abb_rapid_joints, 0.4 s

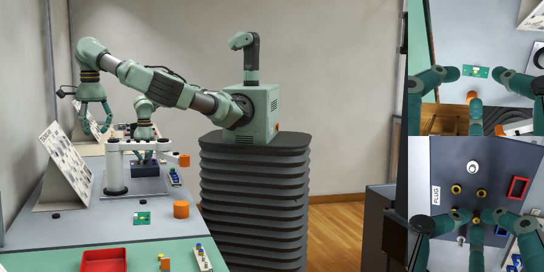R joints 92 16 -97 90 -119 100 33, 515 -32 70, 1 0 -100, -99 -16 -1, 14, tips 0 -16 146, 13 8 146, -12 8 146. L joints 138 69 -117 83 -132 142 -70, 419 520 297, 0 0 -100, 89 -45 0, 45, tips 0 30 147, 26 -15 146, -26 -15 146. Torso joints 334. Base. Camera -338 1688 522, 31 -93 -18, -95 -31 -1
T_ROB_R: MoveAbsJ [92.4,16.3,-96.8,89.6,-119.2,100.4,33.0], vmax, fine, tool0;
T_ROB_R: g_MoveTo 13.7;
T_ROB_R: Set_thumb [0.0,-15.6,146.0];
T_ROB_R: Set_index [12.6,7.9,146.3];
T_ROB_R: Set_middle [-11.7,7.8,146.0];
T_ROB_L: MoveAbsJ [137.9,69.0,-116.6,83.5,-131.7,142.2,-69.5], vmax, fine, tool0;
T_ROB_L: g_MoveTo 44.8;
T_ROB_L: Set_thumb [0.0,30.4,146.6];
T_ROB_L: Set_index [26.4,-15.2,146.3];
T_ROB_L: Set_middle [-26.3,-15.2,146.3];
Set_torso [333.7];
Set_base [0.0,0.0,0.0];

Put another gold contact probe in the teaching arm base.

T_ROB_R: MoveAbsJ [93.4,16.4,-96.5,89.7,-118.6,101.2,32.6], vmax, fine, tool0;
T_ROB_R: g_MoveTo 16.5;
T_ROB_R: Set_thumb [0.0,-15.3,146.2];
T_ROB_R: Set_index [13.8,8.3,146.5];
T_ROB_R: Set_middle [-14.1,8.1,146.1];
T_ROB_L: g_MoveTo 45.3;
T_ROB_L: Set_thumb [0.0,30.6,146.7];
T_ROB_L: Set_index [26.7,-15.3,146.4];
T_ROB_L: Set_middle [-26.7,-15.3,146.4];
Set_base [-0.1,0.0,0.0];
